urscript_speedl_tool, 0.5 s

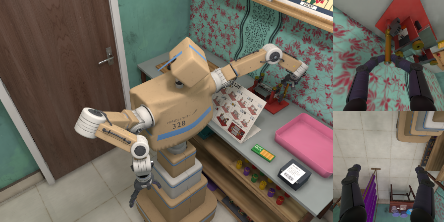R -108 1116 627, 0 100 0, 80 0 60, 126, tips 0 -74 146, 0 74 147. L 777 1153 1435, 11 87 48, -99 4 16, 8, tips 0 11 145, 0 -14 146. Base. Camera 1345, -1 69 72, 100 2 0

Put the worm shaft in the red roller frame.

speedl(in_tool([0.000, 0.000, 0.000, 0.00, 0.00, 0.00]), a=5) # right
rq_move(0) # right
set_thumb([0.000, 0.000, 0.000]) # right
set_index([0.000, 0.000, 0.000]) # right
speedl(in_tool([0.024, 0.002, 0.043, 0.00, 0.00, 0.00]), a=5) # left
rq_move(255) # left
set_thumb([0.000, 0.000, 0.000]) # left
set_index([0.000, 0.000, 0.000]) # left
set_base([0.000, 0.000, 0.000])
